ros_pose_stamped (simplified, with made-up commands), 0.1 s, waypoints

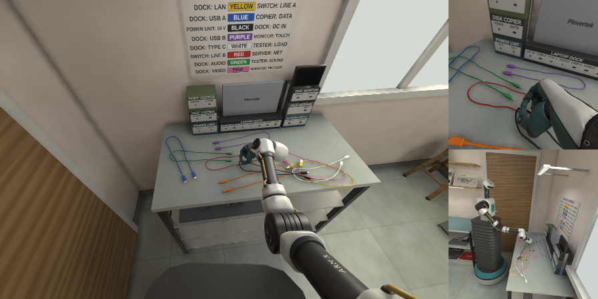R 626 -68 832, -8 47 -88, 99 15 -1, 0, tips 17 40 107, 19 51 109, 7 45 63, -10 43 56, -22 42 51. Base. Head 1 46. Camera 79 0 1499, 68 2 -73, 2 -100 0
pose: {position: {x: 0.6263, y: -0.0681, z: 0.8323}, orientation: {x: -0.632, y: -0.735, z: -0.158, w: 0.189}}
gripper: {position: 0.0000}
thumb: {thumb_x: 0.0174, thumb_y: 0.0397, thumb_z: 0.1070}
index: {index_x: 0.0191, index_y: 0.0511, index_z: 0.1089}
middle: {middle_x: 0.0066, middle_y: 0.0449, middle_z: 0.0628}
ring: {ring_x: -0.0101, ring_y: 0.0434, ring_z: 0.0556}
little: {little_x: -0.0220, little_y: 0.0421, little_z: 0.0508}
base: {forward: 0.0000, left: 0.0000, turn_left: 0.000}
head: {pan: 0.022, tilt: 0.805}

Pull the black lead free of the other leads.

pose: {position: {x: 0.6288, y: -0.0609, z: 0.8132}, orientation: {x: -0.633, y: -0.734, z: -0.159, w: 0.187}}
gripper: {position: 0.0007}
thumb: {thumb_x: 0.0207, thumb_y: 0.0599, thumb_z: 0.0916}
index: {index_x: 0.0241, index_y: 0.0312, index_z: 0.0922}
middle: {middle_x: 0.0066, middle_y: 0.0436, middle_z: 0.0643}
ring: {ring_x: -0.0101, ring_y: 0.0430, ring_z: 0.0556}
little: {little_x: -0.0214, little_y: 0.0417, little_z: 0.0509}
base: {forward: -0.0009, left: -0.0003, turn_left: 0.001}
head: {pan: 0.024, tilt: 0.789}
